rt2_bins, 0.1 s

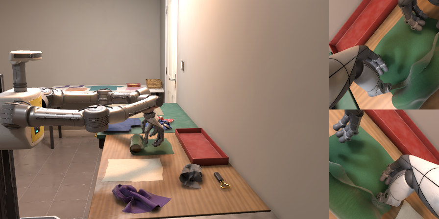R 727 -60 51, -34 -8 -94, 92 21 -34, 30, tips 15 27 134, 25 73 135, 6 74 135, -12 74 132. L 720 118 54, -34 9 -94, -90 24 35, 31, tips 15 -27 134, 25 -74 135, 7 -74 135, -11 -74 131. Base. Camera 622 -1627 571, 11 97 -21, 99 -11 1

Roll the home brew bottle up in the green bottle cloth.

0 130 128 128 128 126 128 180 128 128 128 128 128 128 128 128 128 128 128 128 130 128 128 127 126 128 179 128 128 128 128 128 128 128 128 128 128 128 128 128 128 128
